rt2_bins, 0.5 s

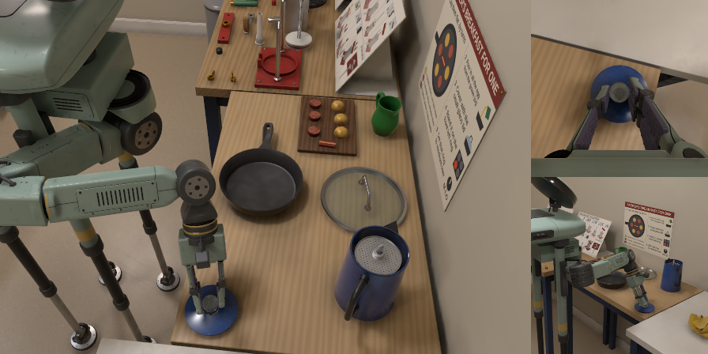R 477 -327 45, 15 -48 -87, -96 -29 0, 30. Base. Camera 637 -714 868, -9 66 -75, 99 14 1

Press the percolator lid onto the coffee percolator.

0 135 129 147 128 128 134 254 128 128 128
